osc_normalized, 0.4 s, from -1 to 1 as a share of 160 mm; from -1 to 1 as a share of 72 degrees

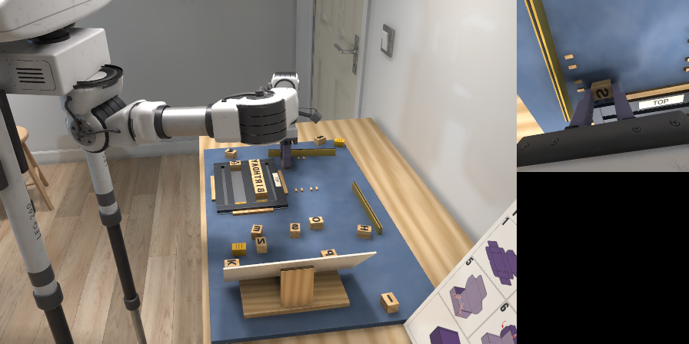R 598 323 37, 0 0 -100, 30 -95 0, 29. Base. Camera 744 -839 677, -16 85 -50, 98 18 -3

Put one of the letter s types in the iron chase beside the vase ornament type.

[0.001, -0.001, 0.073, 0.000, 0.000, 0.000, 0.58, 0.000, 0.000, 0.000]
